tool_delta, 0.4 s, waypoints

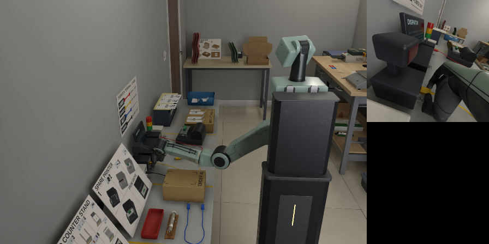R -214 1027 1702, -32 94 11, 21 -4 98, 4, tips 20 39 128, 24 71 131, 8 53 76, -14 51 68. Base. Camera 1059, -1 40 92, 100 3 0

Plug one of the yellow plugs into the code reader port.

R506498501500500500496t505520490i504480487m500500500r500500500 B500500500
